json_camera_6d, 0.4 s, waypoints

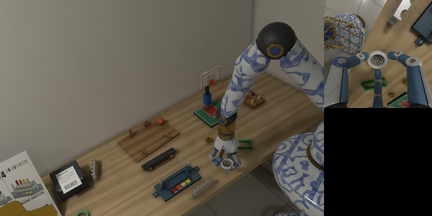R 257 213 1189, 14 76 63, -56 -47 68, 52, tips 0 -33 147, 30 17 147, -30 17 147. Base. Camera 1002, -15 -76 -63
{"arm": {"position": [0.257, 0.213, 1.189], "rotation": [-0.814, 0.455, -0.360, -0.562, -0.465, 0.684], "gripper": 0.052, "thumb": [0.000, -0.033, 0.147], "index": [0.030, 0.017, 0.147], "middle": [-0.030, 0.017, 0.147]}, "base": [0.000, 0.000, 0.000]}

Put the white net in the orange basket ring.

{"arm": {"position": [0.258, 0.217, 1.192], "rotation": [-0.814, 0.455, -0.361, -0.563, -0.466, 0.683], "gripper": 0.033, "thumb": [0.000, -0.026, 0.145], "index": [0.022, 0.013, 0.145], "middle": [-0.022, 0.013, 0.145]}, "base": [0.000, 0.000, 0.000]}
